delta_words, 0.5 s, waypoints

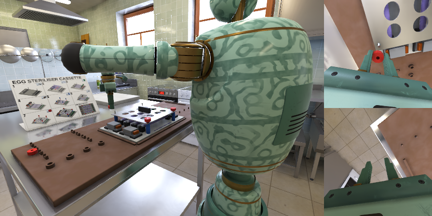R 308 159 1186, 0 100 0, -85 0 -53, 34. L -262 194 788, 0 100 0, 43 0 -90, 28. Base. Camera 323, -1 26 97, 100 3 0

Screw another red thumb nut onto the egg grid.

R right 0 L right 14 away 10 ccw 7 close 28 B500500500
